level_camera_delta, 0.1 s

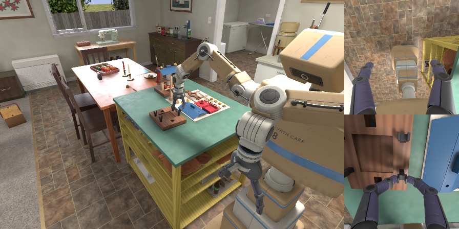R 38 685 1150, 1 100 0, 86 -1 51, 16, tips 0 -16 145, 0 17 146. L 196 504 360, 0 100 0, -53 0 85, 126, tips 0 75 146, 0 -74 147. Base. Camera 768, -1 53 85, 100 2 0

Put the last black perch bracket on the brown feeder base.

R500507500500500500485t500525488i500463479 L500500500
